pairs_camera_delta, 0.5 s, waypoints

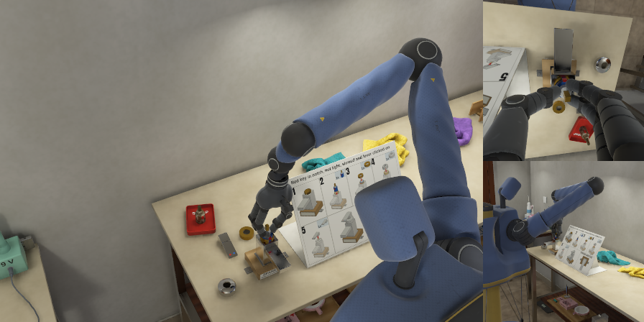R 83 206 1547, -10 80 59, -90 18 -39, 8, tips 0 -16 175, 15 13 177, -15 16 177. Camera 1316, -2 -77 -64

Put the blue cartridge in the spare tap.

position x=-1 y=+17 z=+13 rotation rx=+1.6 ry=+2.6 rz=-3.1 grip=-8 thumb thumb_x=+0 thumb_y=+33 thumb_z=-19 index index_x=+0 index_y=-27 index_z=-14 middle middle_x=+0 middle_y=-29 middle_z=-14
